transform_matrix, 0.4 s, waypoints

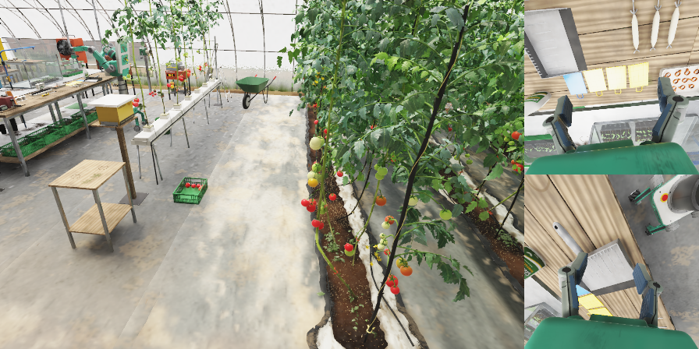R 360 -77 1021, 16 -8 -98, -67 73 -17, 71. L 584 253 1175, 0 0 -100, 0 100 0, 116. Base. Camera -2630 5532 2020, 2 -88 -47, -100 -3 2
right matrix: -0.728 -0.667 0.160 0.360 -0.683 0.726 -0.081 -0.077 -0.063 -0.168 -0.984 1.021; gripper: 0.071
left matrix: -1.000 0.000 -0.002 0.584 0.000 1.000 0.000 0.253 0.002 0.000 -1.000 1.175; gripper: 0.116
base: 0.000 0.000 0.000

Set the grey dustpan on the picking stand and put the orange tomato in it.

right matrix: -0.447 -0.859 0.251 0.354 -0.893 0.445 -0.069 -0.047 -0.052 -0.255 -0.966 0.987; gripper: 0.059
left matrix: -1.000 0.000 -0.001 0.584 0.000 1.000 0.000 0.253 0.001 0.000 -1.000 1.175
